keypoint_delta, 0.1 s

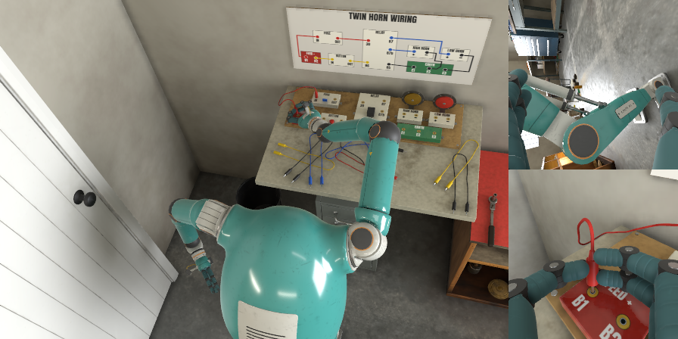R -66 1416 1253, -47 30 83, 86 -6 50, 5, tips 0 -12 129, 12 9 131, -12 10 131. L -478 1885 702, 40 38 -83, -21 93 32, 126, tips 0 75 145, 12 -74 147, -12 -74 147. Base. Camera 2340, -13 82 56, 99 16 0

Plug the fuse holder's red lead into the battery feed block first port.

R502502495505502501497502497t500504498i500497498m500495497 L500500500 B500500500
